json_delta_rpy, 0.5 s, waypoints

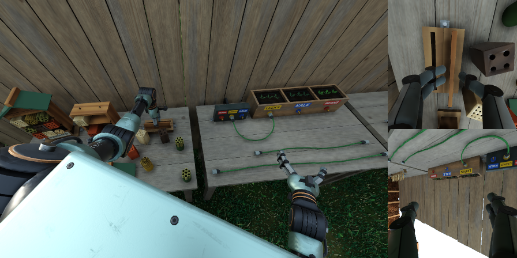R 478 -265 297, 96 -8 -28, 6 100 -7, 126, tips 0 -75 146, 12 74 147, -12 74 147. L 538 463 96, 0 0 -100, -87 -50 0, 23, tips 0 20 146, 12 -20 146, -12 -20 147. Base. Camera 118 29 841, 52 22 -83, 40 -92 0

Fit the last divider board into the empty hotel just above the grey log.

{"right": {"position": {"x": 0.0, "y": 0.2, "z": 0.1}, "thumb": {"thumb_x": 0.0, "thumb_y": 0.1, "thumb_z": 0.0}, "index": {"index_x": 0.0, "index_y": -0.1, "index_z": 0.0}, "middle": {"middle_x": 0.0, "middle_y": -0.1, "middle_z": 0.0}}, "left": {"position": {"x": 0.3, "y": 0.5, "z": -14.2}, "rotation": {"roll": 0.1, "pitch": -0.1, "yaw": 0.0}, "grip": 0.04, "thumb": {"thumb_x": 0.0, "thumb_y": -9.9, "thumb_z": 0.0}, "index": {"index_x": 0.0, "index_y": 9.3, "index_z": 0.0}, "middle": {"middle_x": 0.0, "middle_y": 9.5, "middle_z": 0.0}}}
